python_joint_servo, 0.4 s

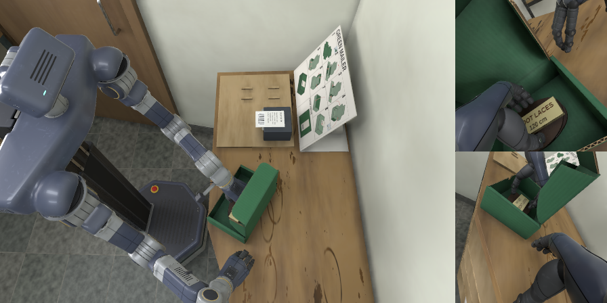R joints 26 35 3 76 40 -108 -79, 501 -293 908, 3 5 -100, 43 90 5, 96, tips 15 -13 123, 21 106 124, 4 107 125, -13 107 121, -28 103 103. L joints -11 31 -32 87 5 -79 21, 498 -71 907, -1 0 -100, -91 42 0, 58, tips 15 -11 124, 20 -84 126, 4 -84 125, -12 -81 122, -28 -83 109. Torso joints 624. Base. Camera 584 -415 2022, -12 44 -89, 99 12 -8
right.servo_j([0.451, 0.603, 0.059, 1.328, 0.706, -1.879, -1.381])
right.gripper.move(0.096)
right.move_thumb(0.015, -0.013, 0.123)
right.move_index(0.021, 0.106, 0.124)
right.move_middle(0.004, 0.107, 0.125)
right.move_ring(-0.013, 0.107, 0.121)
right.move_little(-0.028, 0.103, 0.103)
left.servo_j([-0.199, 0.549, -0.566, 1.519, 0.079, -1.375, 0.365])
left.gripper.move(0.058)
left.move_thumb(0.015, -0.011, 0.124)
left.move_index(0.020, -0.084, 0.126)
left.move_middle(0.004, -0.084, 0.125)
left.move_ring(-0.012, -0.081, 0.122)
left.move_little(-0.028, -0.083, 0.109)
torso.move(0.624)
base.move(0.000, 0.000, 0.000)

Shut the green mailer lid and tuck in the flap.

right.servo_j([0.451, 0.602, 0.059, 1.329, 0.706, -1.879, -1.381])
right.move_ring(-0.013, 0.107, 0.122)
right.move_little(-0.028, 0.105, 0.103)
left.servo_j([-0.188, 0.620, -0.529, 1.741, 0.125, -1.659, 0.350])
left.gripper.move(0.050)
left.move_thumb(0.015, -0.015, 0.125)
left.move_index(0.021, -0.080, 0.126)
left.move_middle(0.004, -0.081, 0.125)
left.move_ring(-0.012, -0.079, 0.122)
left.move_little(-0.027, -0.081, 0.109)
